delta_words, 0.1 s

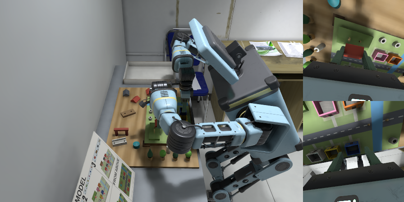R 171 869 1108, -1 100 -1, 3 1 100, 66. L 29 854 956, -1 100 0, -2 0 100, 51. Base. Camera 952, -1 60 80, 100 1 0

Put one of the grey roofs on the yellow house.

R left 4 up 1 away 24 tipaway 0 open 3 L right 61 down 1 away 4 cw 1 close 5 B500500500
